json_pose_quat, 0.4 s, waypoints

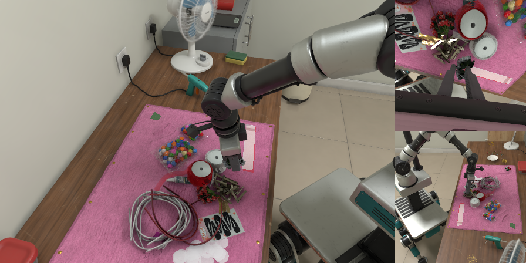R 345 341 90, 1 -26 -97, 88 -46 13, 24. Camera -69 711 743, 62 -36 -69, -51 -86 0
{"arm": {"position": [0.345, 0.341, 0.090], "rotation": [0.113, 0.852, 0.507, -0.063], "gripper": 0.024}}

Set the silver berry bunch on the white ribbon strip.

{"arm": {"position": [0.411, 0.228, 0.073], "rotation": [0.063, 0.861, 0.504, 0.033], "gripper": 0.017}}
